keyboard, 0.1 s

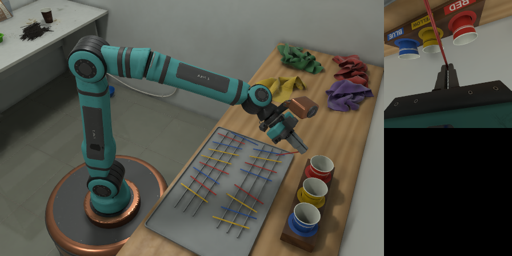R 365 787 770, 68 52 -52, 61 1 80, 5. Camera 977, 0 67 74, 100 0 0

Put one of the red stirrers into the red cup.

> d13 r10 k2 l3 z2
